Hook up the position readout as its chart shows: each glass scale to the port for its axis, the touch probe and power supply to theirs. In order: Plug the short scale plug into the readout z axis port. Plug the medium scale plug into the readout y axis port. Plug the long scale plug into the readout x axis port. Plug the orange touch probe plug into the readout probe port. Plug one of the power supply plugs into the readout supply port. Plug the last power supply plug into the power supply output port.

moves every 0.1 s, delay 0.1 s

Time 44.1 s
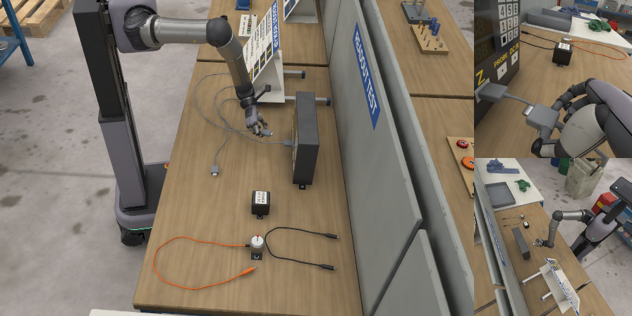C545 R530768550559579484476498403014t514521591i514556592m505537553r492536547e485670560

R534509502500484500500
R527507500500489500500
R519504499
R512502499
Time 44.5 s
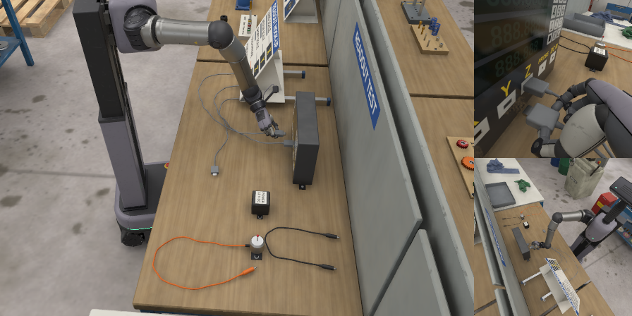C545 R541771551561579494493498400014t514521591i514556592m505537553r492536547e486673561

hold
hold
hold
R499499501
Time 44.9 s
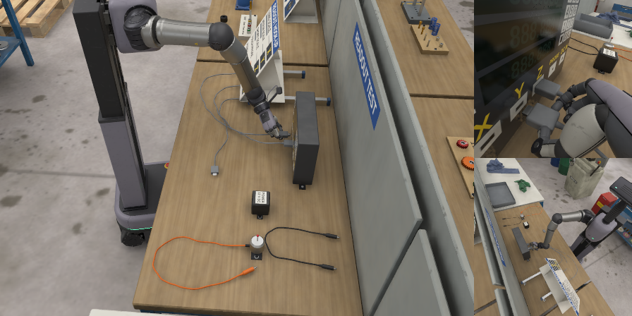C545 R543772551561579495494498400014t514521591i514556592m505537553r492536547e486674562

hold
Rt500520490
R500499501499500500500
R502498501498501501500
R505498501
